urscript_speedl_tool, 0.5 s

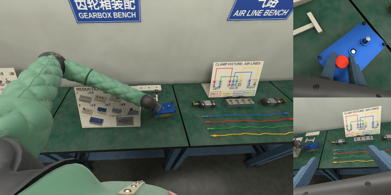R 657 219 107, -17 50 85, 98 -1 20, 110. L 86 690 545, 41 79 45, 73 0 -68, 25. Base. Head 16 47. Camera 1592, 0 74 68, 100 0 0

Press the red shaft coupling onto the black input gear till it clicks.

speedl(in_tool([0.000, 0.000, -0.001, 0.00, 0.00, 0.00]), a=5) # right
rq_move(0) # right
speedl(in_tool([-0.003, 0.000, 0.007, 0.00, 0.00, 0.00]), a=5) # left
rq_move(117) # left
set_base([0.000, 0.000, 0.000])
set_head([0.00, 0.00])
